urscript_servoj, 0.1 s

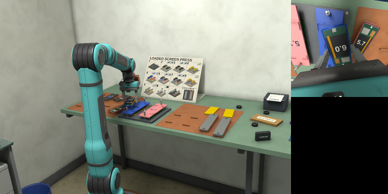R joints 0 -4 115 0 69 0, 595 -4 72, 0 0 -100, 1 100 0, 67. Base. Camera -1101 -532 683, 92 23 -32, 22 -97 -7
servoj([0.0078, -0.0676, 2.0104, 0.0008, 1.1985, 0.0011])
rq_move(100)
set_base([0.000, 0.000, 0.0000])

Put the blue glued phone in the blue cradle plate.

servoj([0.0475, -0.0746, 2.0208, -0.0026, 1.1938, 0.1586])
rq_move(111)
set_base([0.000, 0.000, -0.0001])
